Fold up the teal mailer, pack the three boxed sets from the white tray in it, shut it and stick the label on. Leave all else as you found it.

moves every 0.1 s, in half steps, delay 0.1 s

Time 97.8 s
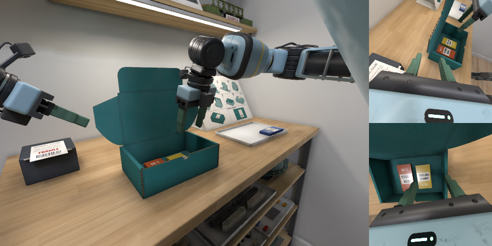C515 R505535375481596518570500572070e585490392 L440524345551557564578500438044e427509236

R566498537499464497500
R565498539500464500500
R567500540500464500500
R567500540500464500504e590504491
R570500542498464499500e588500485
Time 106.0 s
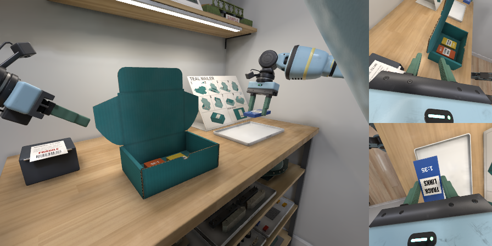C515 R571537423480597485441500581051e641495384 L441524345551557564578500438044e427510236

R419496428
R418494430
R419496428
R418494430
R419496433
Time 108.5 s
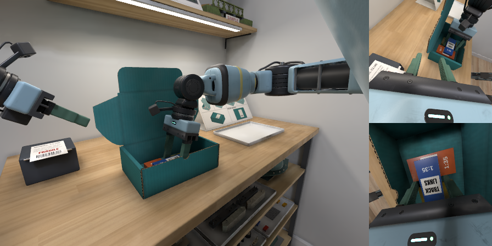C515 R491558362479597485441500580064e577502390 L441523345551557564578500438044e427509236

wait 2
R500458500
R501418503e501454503
R506402506499502502500e513448505
R518410509497502505496e528458508
R541426522492504514500
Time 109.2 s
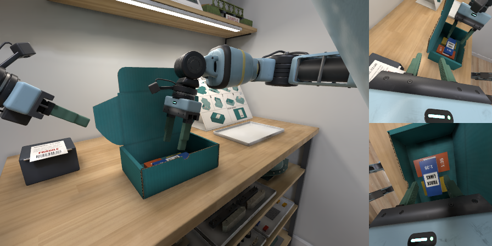C515 R492542362478596484441500581064e578495391 L440524345551557564578500438044e427509236

R560446536488508521495
R573464541486510524500
R577472543485510526496
R577474543485510526500
R574474547485510526497
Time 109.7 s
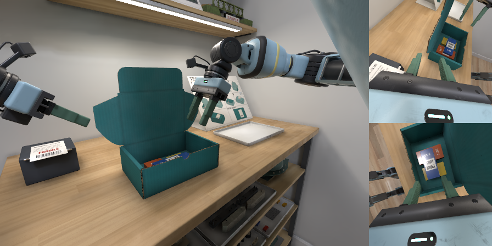C515 R510529372457587477448497585053e605495394 L441523345551557564578500438044e427509236

R564476557485510526500e613508474
R549480566483512525497e591506473
R525484578482512526500e559510479
R504490591484510527497e528514489
R489496596485510526500e504518498
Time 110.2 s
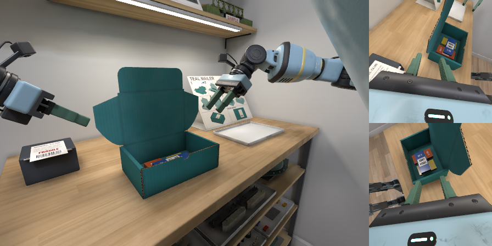C515 R523524390435570470458499591044e632498388 L441524345551557564578500438044e427509236

R483496590488510523500e489518503
R487500557494508515500e485512505
Re493500503
hold
R501498498500500500500
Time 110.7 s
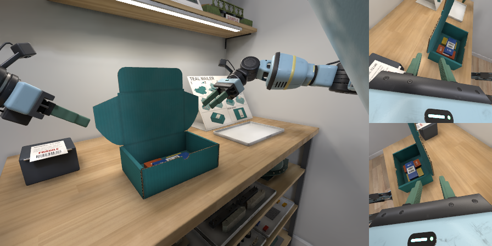C515 R520523405424557470463500593044e630501388 L440524345551557564578500438044e427509236

hold
hold
R483502529500502500480 L502482524498516499500
R464502556500506500500 L509464547498530499495
R458506559500516500500 L539462563500534500500
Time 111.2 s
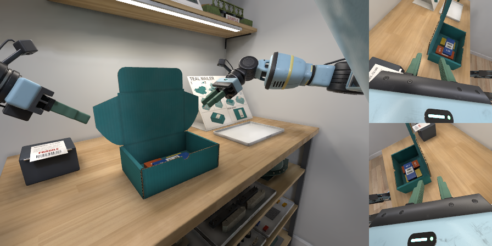C515 R518523409423557471464500593027e629501389 L441520348556557560573500432044e428509240

R463504543500526500504 L565470562500528500493
R465498519500524500500 L575478554500518500500e528478570
R465496500502514501512 L567488547502508501495
R462500486502506501500 L559496545502504501500
R466502479 L553502541
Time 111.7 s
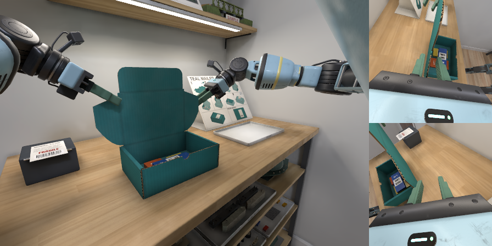C515 R508523416420557483479500598038e621502391 L457515363566557549559500420028e435503262

R479500485 L532500524
R493498491 L512498507
hold
L500500500500500500472
hold
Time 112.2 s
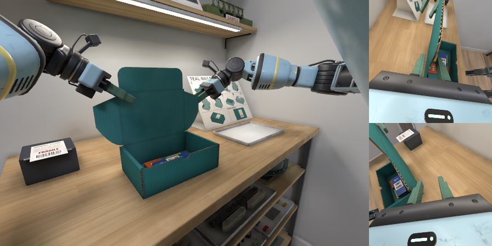C515 R504523413420557484480500598038e618502392 L463515367566557549559500419028e438503267

hold
hold
hold
hold
R501500498500500500518
R511500486500494500500
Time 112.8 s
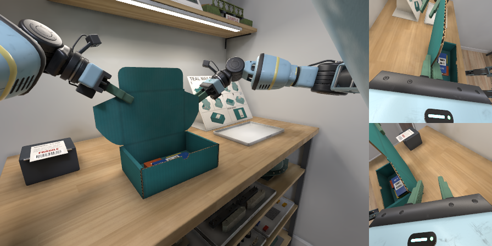C515 R504523413420557484480500598038e618502392 L463515367566557548559500419003e438503267

R519498472500488500525
R517498464500478500500
R509498458500470500500
R493498456498468499500e475498506
R481498454498468499500
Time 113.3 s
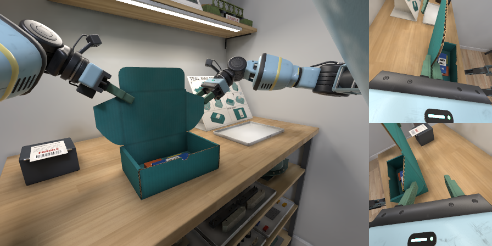C515 R507523405424557470463500593068e619503391 L463515367567557547557500418003e438503268

R467498454500466500500
R459498459500468500494
R457500467498474499500
R462498475500480500480
R468500479
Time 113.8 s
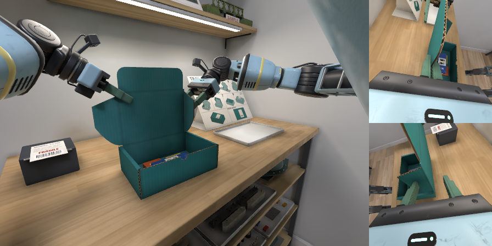C515 R498523395436558449437500578048e603504393 L462515367566557548559500419003e438503267

R474500482500498500473
R478502487
R482502491499502502472
R490502494
R496500495 L504500500
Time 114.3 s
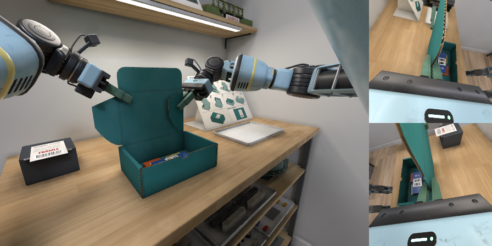C515 R494523392437557448436500577006e599504393 L462515367566557549560500420003e438503267

R498500496500500500500
hold
hold
L504500500500500500523
L498502496
L469510477500496500500
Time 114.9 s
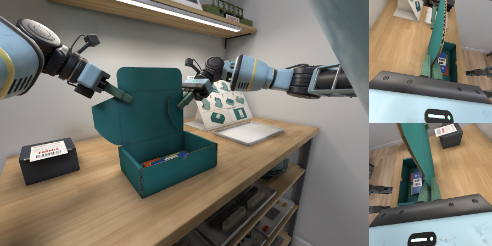C515 R493523391437557448436500577006e599504393 L462515367566557549560500420018e437503266

L440518457500490500500e473510444
R498500499 L425522446500486500500e468510432
L428522445500486500500e472512437
L430522446498486499500e479514438
L431522452500486500500e483512443
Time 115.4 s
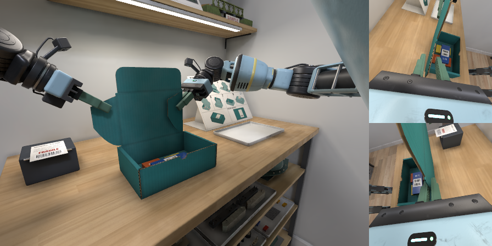C515 R493523391437557448436500577006e599504393 L448519357561557555567500426026e431506254

L442520472500480500500
L456520499500472500500
L467512524500468500500
L476506537500468500503
L493500540500476500500
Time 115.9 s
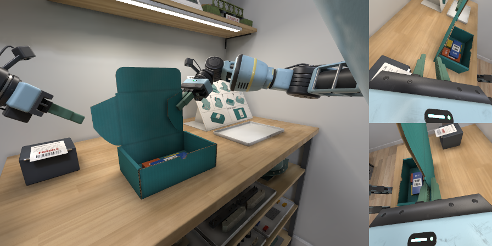C515 R493523391437557448436500577006e599504393 L434524352548557567581500442026e429509243

L509500536500486500509
L523500532
L532498524500500500518
L532498501500506500500e498496499
L529498478500512500517e494498483
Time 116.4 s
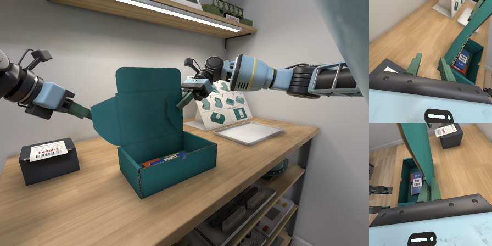C515 R493523391437557448436500577006e599504393 L438524361540558571587500451056e430508248

L531498472500520500500e497504489
L537498480500530500500e505506508
L544500493500534500500e510504527
L550498506500534500500e514500539
L554498518500534500500
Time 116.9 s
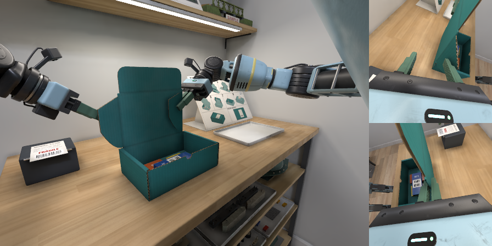C515 R494523391438557446434500575006e598504393 L445524357553558562576500435068e430508249

L551498528500532500494
L544500531501526498500
L536500529501520498479
L532500524
L525500520500502500473
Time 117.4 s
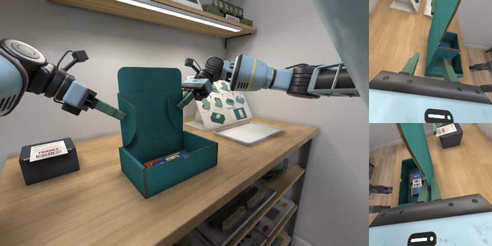C515 R494523392437557448437500577006e599504393 L457524363568557546556500417048e436508264

L519500516
L512502514500498500472
L508502510
L508502502
hold
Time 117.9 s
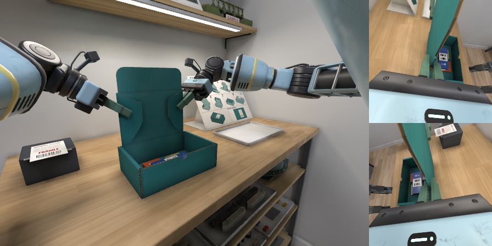C515 R494523391437557448436500577006e599504393 L461524366568557545555500417006e438508267

hold
L506502501
hold
R497500498500502500512
R499500495
R502500492500500500517
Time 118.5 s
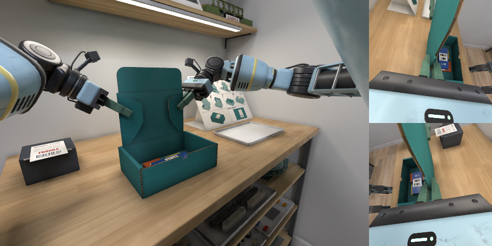C515 R493523391437557448436500577014e599504393 L462524366568557545555500417006e438508267

R512500496500502500500
R522500499500504500510
R533498508500508500500e539490500
R542498520500508500509
R557498541
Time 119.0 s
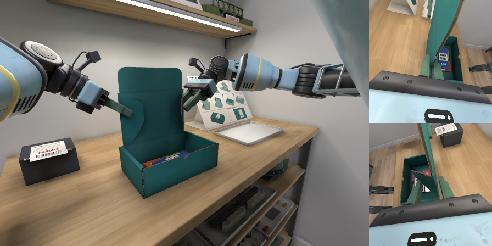C515 R498523391435558450439500579041e605504393 L462524366568557545555500417006e438508267

R561496558500502500484
R529470569505502499500
R488440570514500497477
R460422562519500495500e425446509
R451422547520502493500e421438504
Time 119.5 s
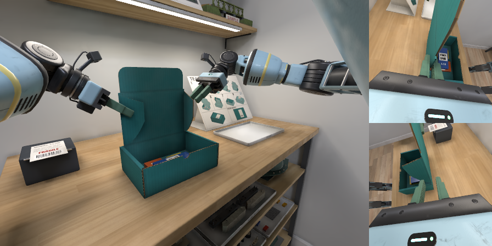C515 R507516406434560455441496581021e608500393 L462524366568557545555500417006e438508267

R439430508517502494500
R426442468514500497500
R421452446511500497500
R419458440509502496500e440464487
R418472435505502499500e443468487
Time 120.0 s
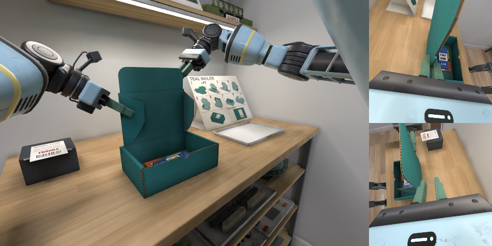C515 R490499405437569463441488580021e589488393 L462524366568557545555500417006e438508267

R419484428
R420492427502500501500
R423490430
R451496457
R483498485
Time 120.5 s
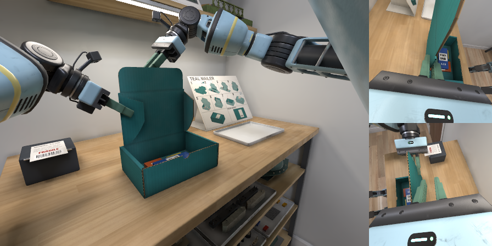C515 R468494386437570466441486580021e573483388 L462524366569557545555500417006e438508267

hold
R502500501
R502500497500500500515
R512496484502498501500
R522494471502494501525e528494508
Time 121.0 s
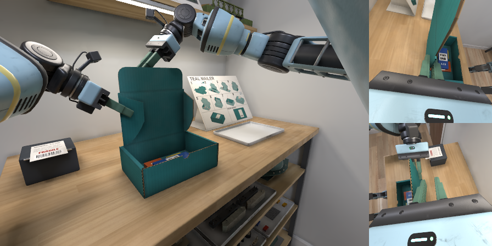C515 R466494384437570466441486580029e571483387 L462524366568557545555500417006e438508267

R523500469495496497500
R520512475489498491516
R518526478487498487500
R518536478485498486500
R517546480
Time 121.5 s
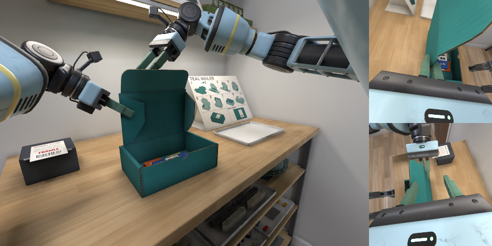C515 R471495377441570461439492579064e575483389 L463524366569557545554501416006e438508267

R515552483
R510554492
R507552497501500498491
R504542498e507514504
R504530498501498498485e508506502
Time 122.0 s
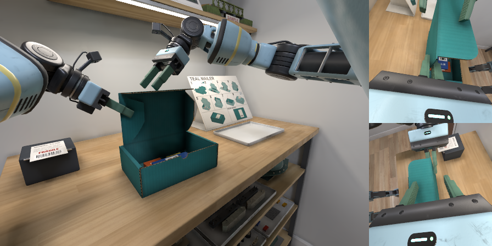C515 R474506373443570457439498579065e579489391 L462524366569557545555501416006e438508267

R503516499
R504510498 L498500499498500499512
L504502493498496499500
L508502486498494499524
L506500482500494500500e484500472
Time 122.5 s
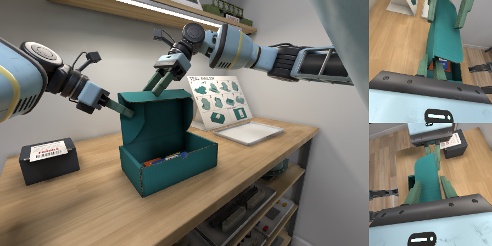C515 R476509372443570457438499579050e581490391 L462524365568557546556500417019e438509266

L496500479500494500510
L484500472500494500500
L469500465500494500509
L447500457500496500500
R498506503501500498494 L434502451499498502505
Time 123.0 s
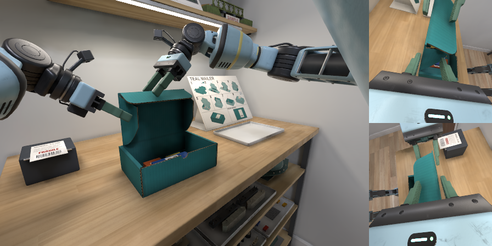C515 R476509372443570457438499579050e581490391 L460524359565557550561500420050e433510257

R498510503494500494500 L465514461491500511500e486486468
R498516503486500489495 L511526474482500522504
R498520503483500485500 L536530482479500527500
R498522503483502485500 L538530483477500526505
R499518502490502489500 L535530481477500526500
